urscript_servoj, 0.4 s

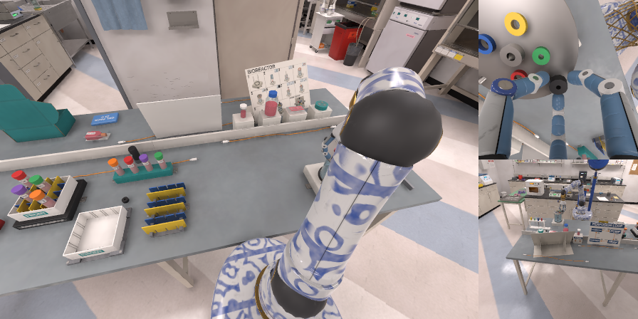R joints 37 15 -5 96 1 69 -159, 385 -291 206, -1 1 -100, -44 90 1, 28, tips 0 -22 147, 20 11 147, -19 11 146. Torso joints 527. Base. Head -12 48. Camera 17 134 690, 66 -14 -74, -21 -98 0
servoj([0.6533, 0.2671, -0.0936, 1.6808, 0.0254, 1.2035, -2.7800])
rq_move(204)
set_thumb([0.000, -0.022, 0.147])
set_index([0.020, 0.011, 0.147])
set_middle([-0.019, 0.011, 0.146])
set_torso([0.527])
set_base([0.000, 0.000, 0.0000])
set_head([-0.2091, 0.8369])

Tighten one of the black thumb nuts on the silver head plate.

servoj([0.6644, 0.2679, -0.0768, 1.6795, 0.0175, 1.2052, -2.8970])
